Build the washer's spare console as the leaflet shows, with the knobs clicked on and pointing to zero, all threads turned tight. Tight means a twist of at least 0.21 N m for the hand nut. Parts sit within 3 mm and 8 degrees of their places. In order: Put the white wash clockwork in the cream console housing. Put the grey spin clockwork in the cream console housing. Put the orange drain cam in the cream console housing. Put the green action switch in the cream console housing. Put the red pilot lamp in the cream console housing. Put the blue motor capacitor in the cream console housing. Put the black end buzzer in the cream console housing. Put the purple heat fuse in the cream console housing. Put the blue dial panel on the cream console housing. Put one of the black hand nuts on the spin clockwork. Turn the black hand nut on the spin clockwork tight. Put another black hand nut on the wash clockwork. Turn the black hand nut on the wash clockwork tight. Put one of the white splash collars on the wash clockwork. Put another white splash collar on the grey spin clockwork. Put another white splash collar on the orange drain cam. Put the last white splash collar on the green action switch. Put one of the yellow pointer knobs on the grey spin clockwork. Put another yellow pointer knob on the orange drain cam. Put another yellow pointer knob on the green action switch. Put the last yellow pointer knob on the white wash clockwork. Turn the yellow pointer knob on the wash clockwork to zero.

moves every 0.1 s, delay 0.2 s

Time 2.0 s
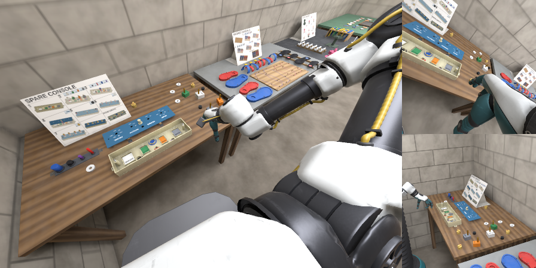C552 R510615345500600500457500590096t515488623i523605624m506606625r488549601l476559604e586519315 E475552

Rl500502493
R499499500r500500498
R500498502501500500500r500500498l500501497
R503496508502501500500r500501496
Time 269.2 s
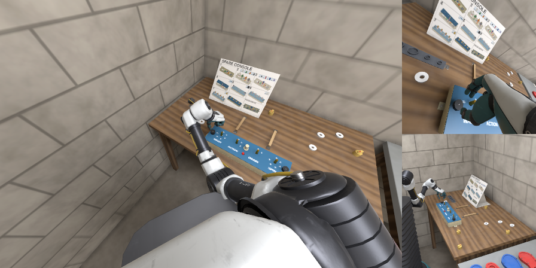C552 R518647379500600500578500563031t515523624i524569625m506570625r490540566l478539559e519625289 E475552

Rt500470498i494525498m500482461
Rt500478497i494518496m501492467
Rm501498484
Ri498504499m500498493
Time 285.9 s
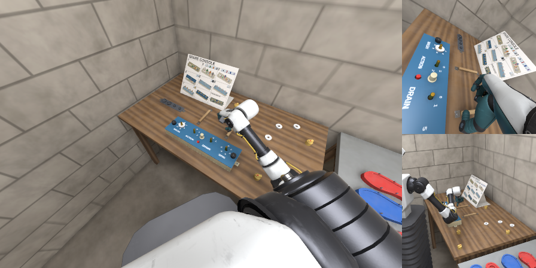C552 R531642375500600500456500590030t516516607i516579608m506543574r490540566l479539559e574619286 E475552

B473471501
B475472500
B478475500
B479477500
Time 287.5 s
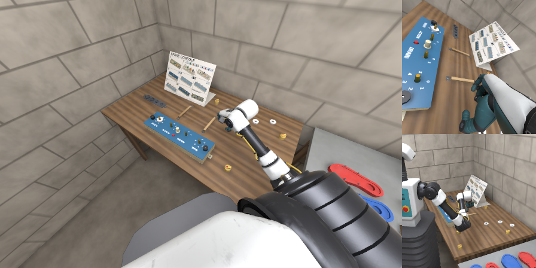C552 R531642374500600500456500590030t516516607i516579608m506543574r490540566l479539559e576619285 E475552

hold
hold
R501498500500501500500
R512498505500508500500
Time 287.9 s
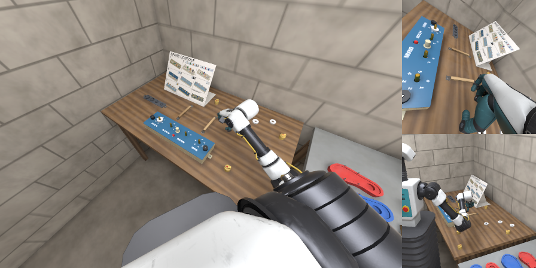C552 R531642375499600500456500590030t516516607i516579608m506543574r490540566l479539559e576619285 E475552

R526499510500515500500
R539499515500522500500
R546499517500526499500
R549498519501529499500
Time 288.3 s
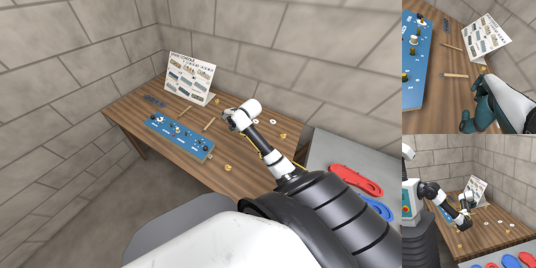C552 R539642378499600500469500595030t516516607i516579608m506543574r490540566l479539559e580617285 E475552

R548499519501529499500
R544500517500527499500
R538504515500523500500
R529516511500517500500
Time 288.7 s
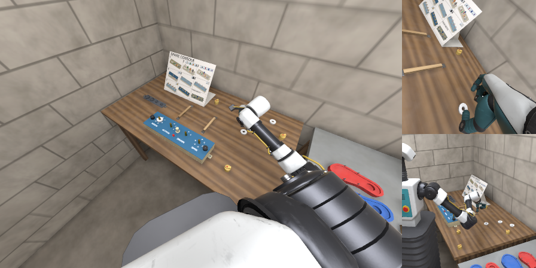C552 R559642386500600500510500599030t516516607i516579608m506543574r490540566l479539559e587610287 E475552

R521528507500512499500
R510532503500507499500
R502528501
R499517499501500499500
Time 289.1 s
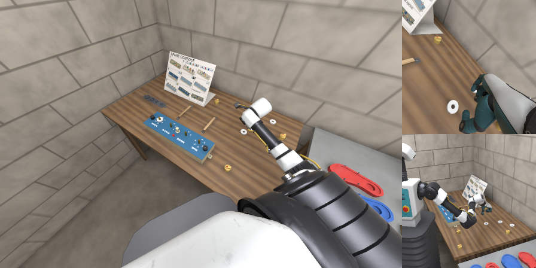C552 R571651390499600499533501595030t516516607i516579608m506543574r490540566l479539559e585611289 E475552

hold
hold
hold
hold
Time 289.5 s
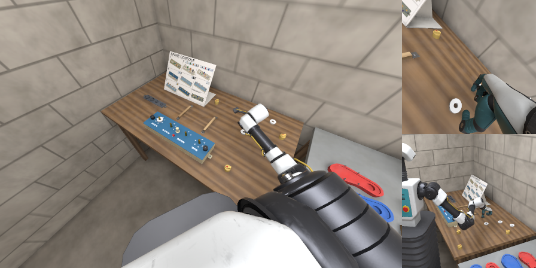C552 R571657390500600500533500594030t516516607i516579608m506543574r490540566l479539559e581615288 E475552

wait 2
R499512500
R499526500
R498535499
R499534499500500500500
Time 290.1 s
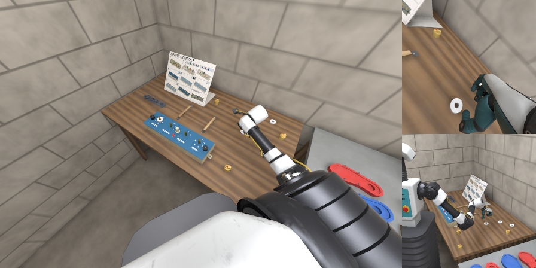C552 R571661390500600500533500594030t516516607i516579608m506543574r490540566l479539559e580615288 E475552

R499530499
R499521500
R499511499
hold
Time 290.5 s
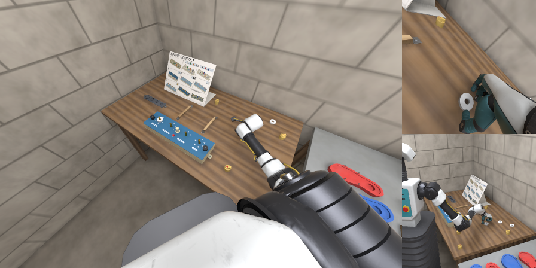C552 R571675390500600500533500594030t516516607i516579608m506543574r490540566l479539559e573620287 E475552

hold
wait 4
R499499499
R499500499
hold
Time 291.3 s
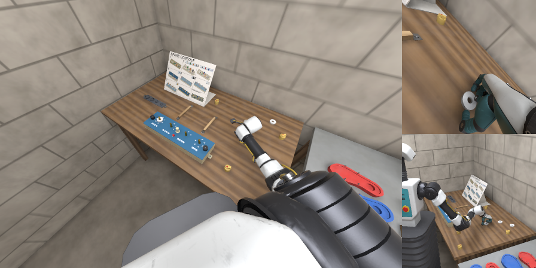C552 R571677390500600500533500594030t516516607i516579608m506543574r490540566l479539559e572621287 E475552

R500499500t501505499i501495500
hold
Ri500495500
Rt500503500i500495500
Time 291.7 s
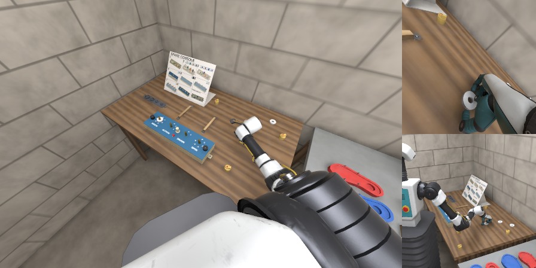C552 R571677390500600500533500594029t516517607i516578608m506543574r490540566l479539559e572621287 E475552

R499499499t500499500i500499500
Rt500501500i501498499m500500499r500501499
R499500499t500502499i501497498m500500497r500500497l500500497
Ri500497499
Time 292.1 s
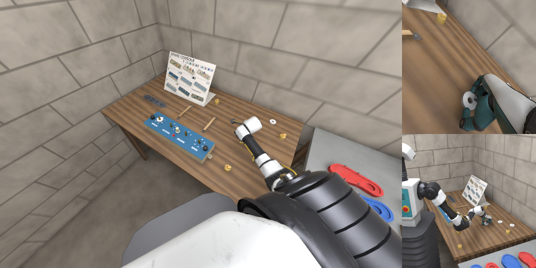C552 R571677390500600500533500594023t516520606i516573608m506543574r490540566l479539559e572621287 E475552

Rt500504499i500496499m500500497r500500497
Ri500496500m500500497r500500497l501501498
Rm500500497l501501498
R499500499m500500497r500500497l500501498
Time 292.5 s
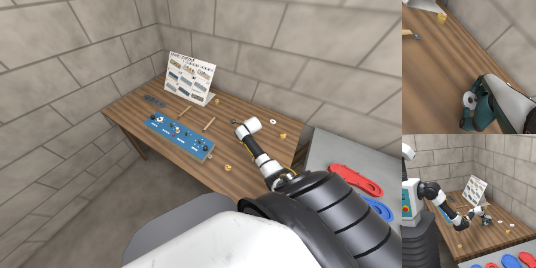C552 R571678390500600500533500594022t516521606i517572607m506543571r490540563l479539557e571621287 E475552

hold
Rm500500497r500501498l500500498
hold
hold
Rm500501499r499501499l500501499
